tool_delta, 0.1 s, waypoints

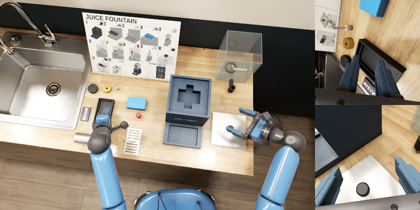R 314 890 226, -64 58 50, 61 0 79, 94. L -244 914 263, -8 72 69, 1 70 -72, 30. Base. Camera 992, -2 95 32, 100 2 0

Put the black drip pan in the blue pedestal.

R500500500499499500500 L496504500490491562500 B500501500
